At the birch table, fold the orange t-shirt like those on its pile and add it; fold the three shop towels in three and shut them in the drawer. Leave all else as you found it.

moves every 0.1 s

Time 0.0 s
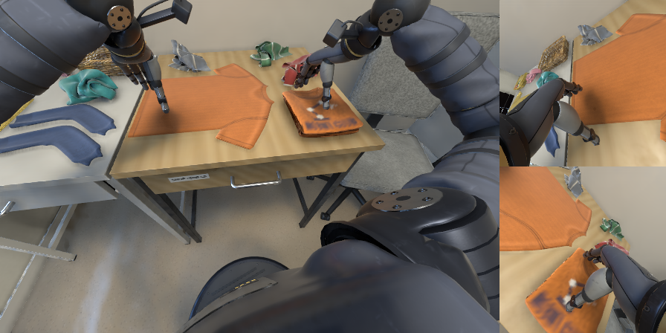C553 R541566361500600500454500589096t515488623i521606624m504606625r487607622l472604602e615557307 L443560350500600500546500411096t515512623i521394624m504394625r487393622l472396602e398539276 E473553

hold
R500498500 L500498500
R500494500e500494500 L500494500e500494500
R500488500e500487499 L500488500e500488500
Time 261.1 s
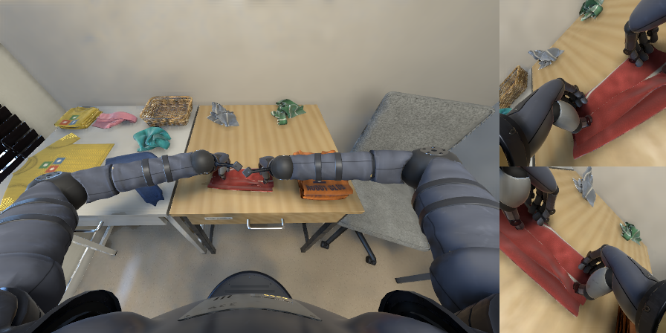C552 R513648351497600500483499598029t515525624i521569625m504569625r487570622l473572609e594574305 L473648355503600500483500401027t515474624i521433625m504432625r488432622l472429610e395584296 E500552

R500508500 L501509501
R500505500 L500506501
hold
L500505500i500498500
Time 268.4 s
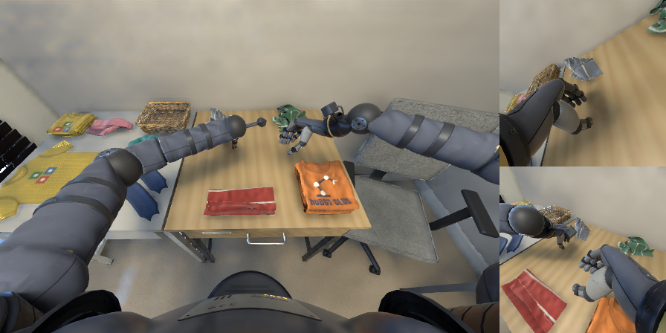C552 R530603352445582482468499595036t515521624i521573625m504572625r487573622l473575609e623557280 L480631384496599510535511407035t515478624i521428625m504428625r488428622l472425610e422581308 E500552

B558500501
B557500501
B552500501
B544500500
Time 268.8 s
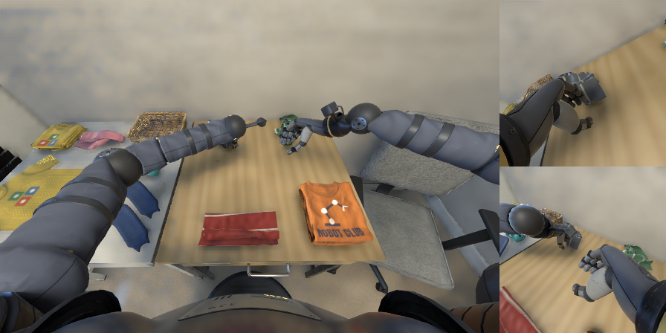C552 R530603351446582482468500595036t515521624i521573625m504572625r487573622l473575609e623557280 L480632384496599510535511407035t515478624i521428625m504428625r488428622l472425610e423581308 E500552

B533500500
B519500500
hold
hold
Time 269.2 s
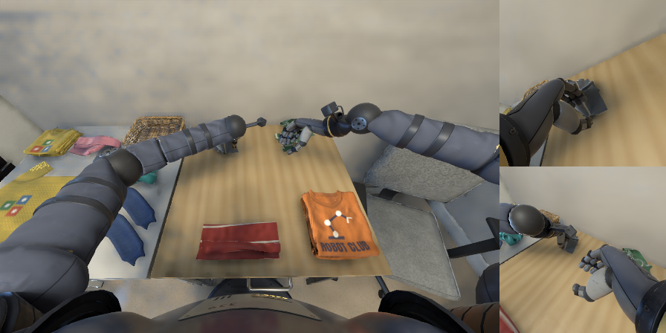C552 R529603352446582482468500595036t515521624i521573625m504572625r487573622l473575609e622557283 L480632384496599510535511407035t515478624i521428625m504428625r488428622l472425610e423581311 E500552

hold
hold
hold
hold
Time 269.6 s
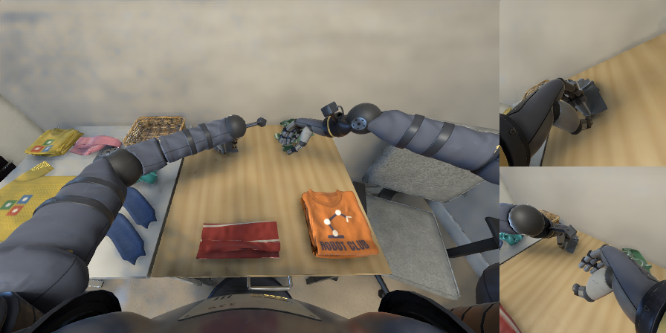C552 R529603352445582482468499595036t515521624i521573625m504572625r487573622l473575609e623557282 L480632384496599510535511407035t515478624i521428625m504428625r488428622l472425610e423581311 E500552

hold
hold
hold
hold
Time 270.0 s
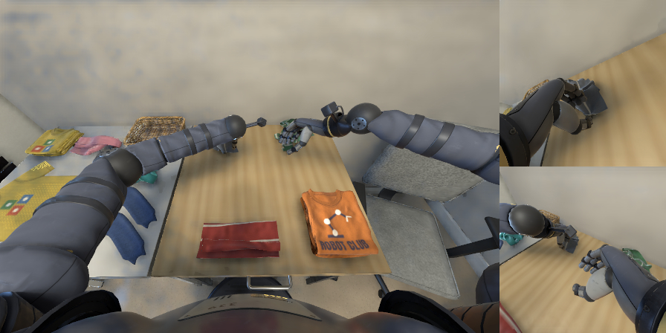C552 R530603352445582482468499595036t515521624i521573625m504572625r487573622l473575609e623557283 L480631384496599510535511407035t515478624i521428625m504428625r488428622l472425610e423581311 E500552

L500502504500499500500
L501504508499497500500
L502506512499495501500
L503508516499493501500
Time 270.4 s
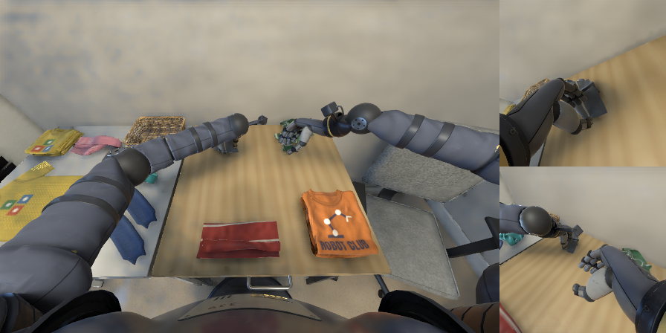C552 R530603352446582482468499595036t515521624i521573625m504572625r487573622l473575609e623557283 L480634389495599508540510409035t515478624i521428625m504428625r488428622l472425610e427581312 E500552

L503511517498491501500
L502513515498491501500
L501515511498492501500
L500516507499494501500
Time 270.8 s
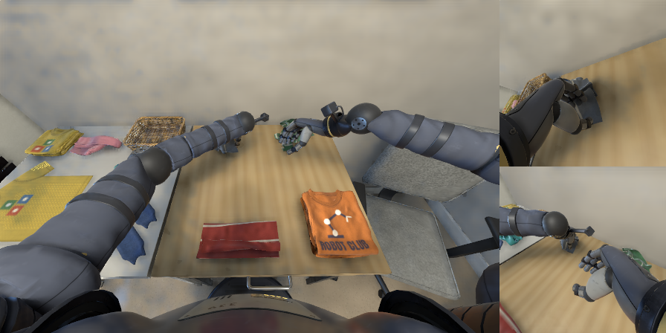C552 R529603352446582482468499595036t515521624i521573625m504572625r487573622l473575609e622557283 L481640394493600504552507415035t515478624i521428625m504428625r488428622l472425610e440582313 E500552

L500514504499497501500
L499511502499498501500
hold
L500501500
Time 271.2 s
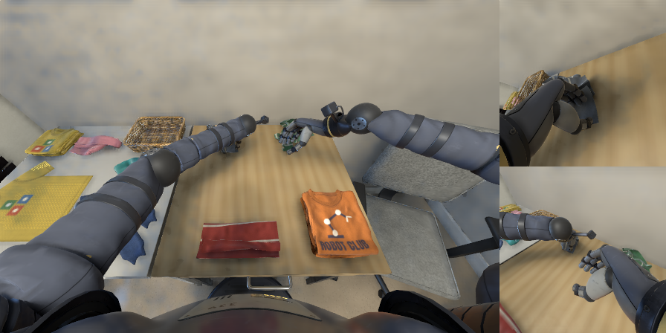C552 R530603352446582482468499595036t515521624i521573625m504572625r487573622l473575609e623557283 L480644395491600503554507416035t515478624i521428625m504428625r488428622l472425610e445583313 E500552

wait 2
L500501500
L500505500
L500509500
L500511500
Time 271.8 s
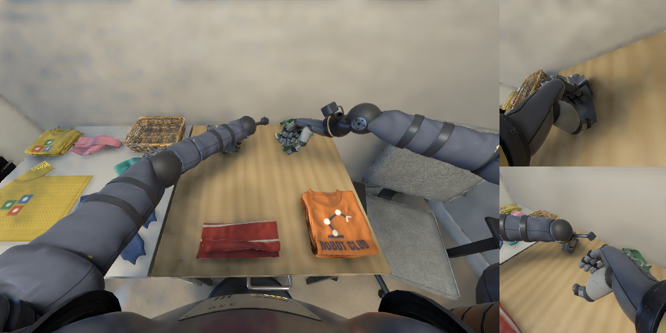C552 R530603352445582482468499595036t515521624i521573625m504572625r487573622l473575609e623557283 L481646395491600503554507416035t515478624i521428625m504428625r488428622l472425610e446584312 E500552

L500510499
L500507500
L500504500
hold
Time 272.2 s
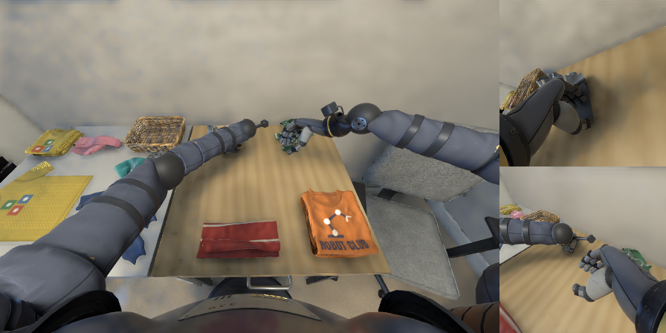C552 R529603352445582482468499595036t515521624i521573625m504572625r487573622l473575609e622557283 L481648396492600503554507416034t514477624i521428625m504428625r488428622l472425610e447585312 E500552

L499504500
hold
Lt502501501
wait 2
L499505500
Lt502502500
hold
Lt503502500
Lt502497500i500505500m500504500r500504500l500503500
L499504501t501489500i500511500m500511500r500511500l500511500
